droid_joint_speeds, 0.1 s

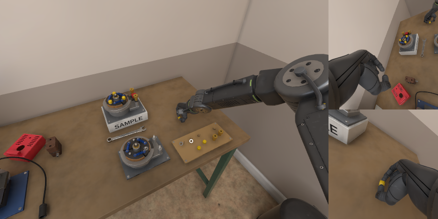R joints 104 18 -143 79 80 -14 65, 632 -89 16, -5 15 -99, 96 28 0, 4, tips 15 26 90, 15 49 92, 5 37 55, -8 35 49, -18 34 45. L joints 20 103 10 100 112 -79 -4, 419 433 366, 0 0 -100, -95 31 0, 4, tips 15 -27 91, 15 -51 91, 6 -36 63, -8 -34 55, -18 -33 50. Torso joints 665. Base. Camera 136 0 541, 73 -2 -68, -3 -100 0

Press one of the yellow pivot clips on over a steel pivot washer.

[-0.19, -0.06, 0.43, 0.14, -1.04, -0.98, -0.22, 1.00, 0.000, 0.000, 0.000, 0.000, 0.000, 0.000, 0.000, 0.000, 0.000, 0.000, 0.000, 0.000, 0.000, 0.002, -0.011, 0.02, -0.02, -0.01, 0.00, -0.01, -0.01, 0.00, 0.95, 0.000, 0.000, 0.000, 0.000, 0.000, 0.000, 0.000, 0.000, 0.000, 0.000, 0.000, 0.000, 0.000, 0.000, 0.000, 0.003, 0.000, 0.000, 0.00]
